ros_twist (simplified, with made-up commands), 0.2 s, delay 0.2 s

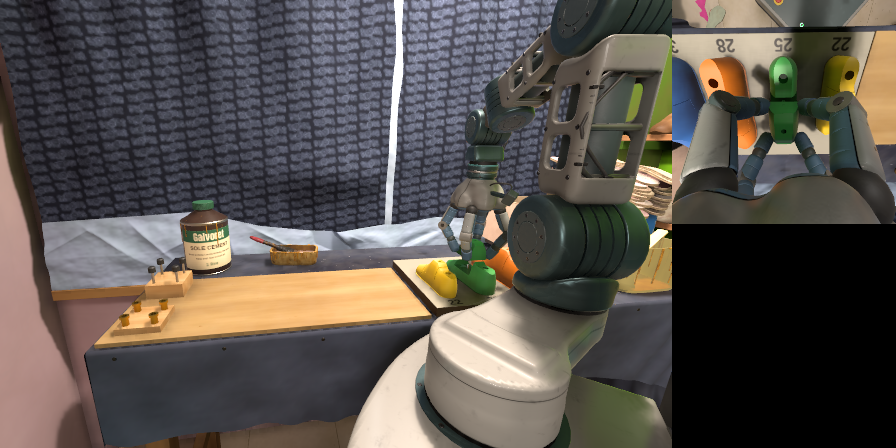R 140 -381 97, 1 -1 -100, 100 -8 1, 52, tips 0 -37 156, 36 0 157, 0 34 156, -35 0 156. Base. Camera 55 339 324, 51 -82 -25, -85 -53 1

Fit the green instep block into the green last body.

twist: {linear: {x: -0.009, y: 0.015, z: -0.019}, angular: {x: 0.00, y: 0.00, z: 0.00}}
gripper: {position: 0.038}
thumb: {thumb_x: 0.000, thumb_y: 0.000, thumb_z: 0.000}
index: {index_x: 0.000, index_y: 0.000, index_z: 0.000}
middle: {middle_x: 0.000, middle_y: 0.000, middle_z: 0.000}
ring: {ring_x: 0.000, ring_y: 0.000, ring_z: 0.000}
cmd_vel: {linear: {x: 0.000, y: 0.000}, angular: {z: 0.00}}
